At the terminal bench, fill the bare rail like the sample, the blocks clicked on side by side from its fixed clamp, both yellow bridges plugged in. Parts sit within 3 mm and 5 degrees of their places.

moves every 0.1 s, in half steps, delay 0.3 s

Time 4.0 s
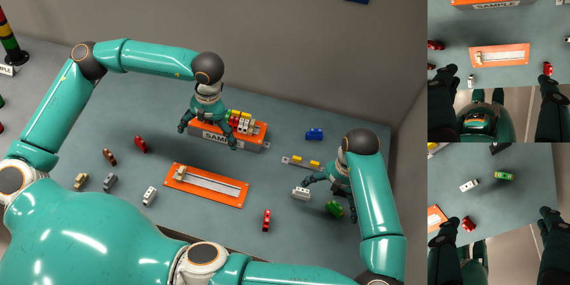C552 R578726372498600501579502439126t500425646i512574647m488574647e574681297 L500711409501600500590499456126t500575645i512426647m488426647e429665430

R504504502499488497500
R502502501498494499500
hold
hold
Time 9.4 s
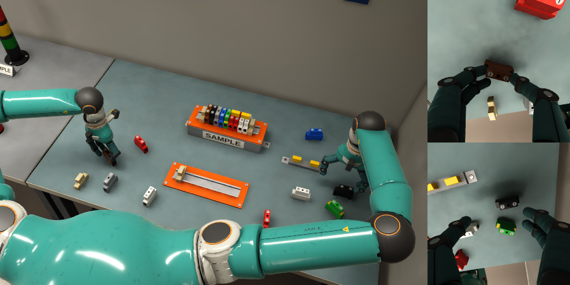C552 R597743396500600500586500449082t500446646i512546647m488546647e584678324 L423754426500600500581500441030t500524646i512475647m488479646e350692407

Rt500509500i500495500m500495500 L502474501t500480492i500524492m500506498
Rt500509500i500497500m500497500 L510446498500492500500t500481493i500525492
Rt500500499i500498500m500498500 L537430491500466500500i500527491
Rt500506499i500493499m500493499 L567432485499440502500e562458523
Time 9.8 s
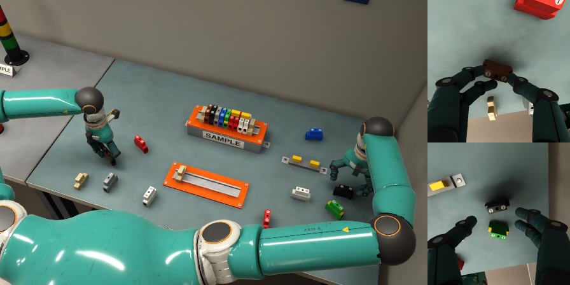C552 R600744395500600500585500447060t500457646i512535647m488535647e584677323 L423752426500600500581500441020t500520644i512472647m488493641e350691407

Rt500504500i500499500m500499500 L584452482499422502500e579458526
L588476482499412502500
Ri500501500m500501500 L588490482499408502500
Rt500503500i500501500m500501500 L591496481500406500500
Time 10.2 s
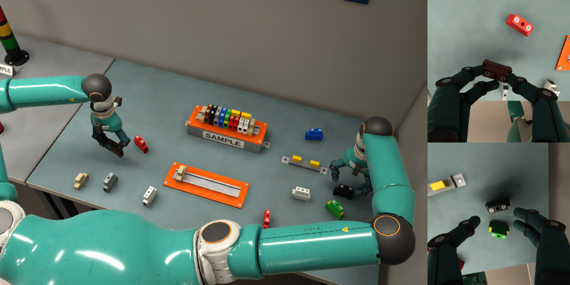C552 R600744395500600500585500447049t500463645i512530646m488530646e584678323 L436739423500600499597500477019t500519644i512472647m488494641e362683411

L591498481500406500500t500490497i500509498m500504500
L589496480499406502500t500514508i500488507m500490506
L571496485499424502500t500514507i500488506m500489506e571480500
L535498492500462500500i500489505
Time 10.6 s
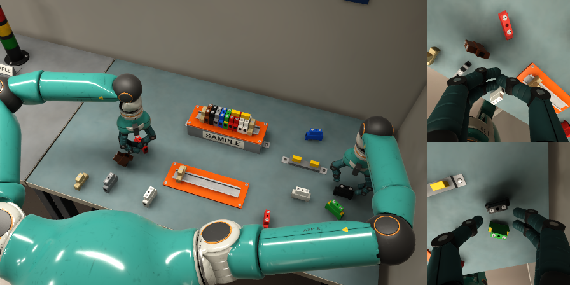C552 R600744395500600500585500447048t500466646i512531647m488531647e584678323 L453738419499600498593501537000t500504638i512495640m488494641e376680415

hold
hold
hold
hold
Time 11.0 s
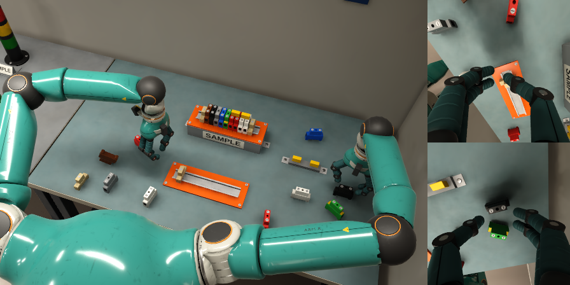C552 R600744395500600500585500447047t500467646i512531647m488531647e584677323 L465737416499600497569503573015t500517645i512484646m488484647e390677415

L476504500500504500500t500501500
L445510501500510500500
L417514503501524498500
L402516503501540498500
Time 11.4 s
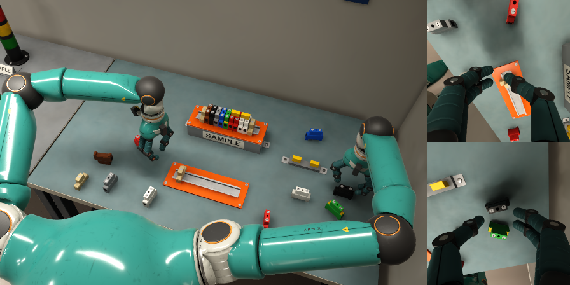C552 R600744395500600500585500447047t500467646i512531647m488531647e584677323 L463737416499600497570502572017t500518645i512483647m488483647e388677415

L394518501500548500500
L394520501502550501500
L395524502502548501500e401512462
L402528501500546500500
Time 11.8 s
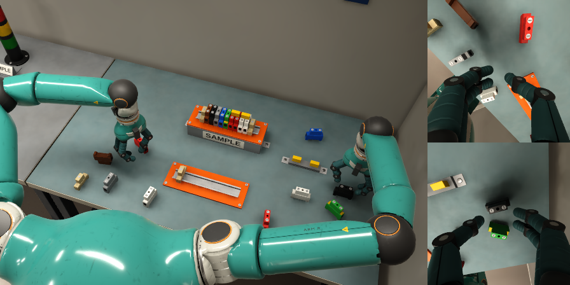C552 R600744395500600500585500447047t500467646i512531647m488531647e584677323 L442741417500600498586501551018t500518645i512483647m488483647e367680413

L425538500500534500500
L449546500500518500500
L475542502500508500500
L492534503
